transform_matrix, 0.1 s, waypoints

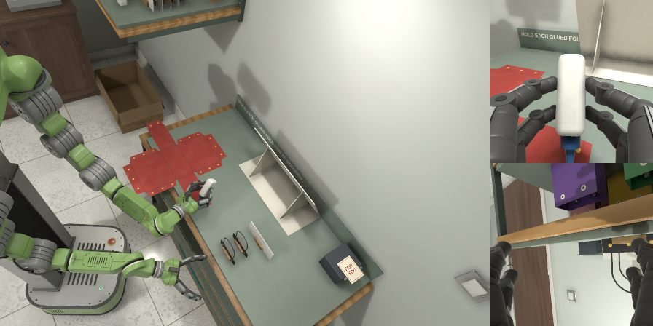R 644 -219 844, 93 -5 -37, 8 99 8, 126, tips 18 -74 147, 18 74 147, -18 74 147, -18 -74 147. L 648 128 915, 63 76 -16, 77 -64 -1, 25, tips 18 20 146, 18 -21 146, -18 -20 146, -18 21 146. Base. Camera 621 -559 2108, 13 57 -81, 99 -2 15
right matrix: -0.367 0.083 0.926 0.644 0.103 0.993 -0.049 -0.219 -0.924 0.078 -0.374 0.844; gripper: 0.126; thumb: 0.018 -0.074 0.147; index: 0.018 0.074 0.147; middle: -0.018 0.074 0.147; ring: -0.018 -0.074 0.147
left matrix: 0.110 0.766 0.633 0.648 0.122 -0.643 0.756 0.128 0.986 -0.006 -0.164 0.915; gripper: 0.025; thumb: 0.018 0.020 0.146; index: 0.018 -0.021 0.146; middle: -0.018 -0.020 0.146; ring: -0.018 0.021 0.146
base: 0.000 0.000 0.000

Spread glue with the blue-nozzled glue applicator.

right matrix: -0.366 0.083 0.927 0.644 0.103 0.993 -0.048 -0.219 -0.925 0.078 -0.373 0.844
left matrix: 0.085 0.761 0.643 0.654 0.100 -0.648 0.755 0.134 0.991 0.000 -0.131 0.885; gripper: 0.010; thumb: 0.018 0.007 0.141; index: 0.018 -0.002 0.139; middle: -0.018 -0.002 0.139; ring: -0.018 0.002 0.139
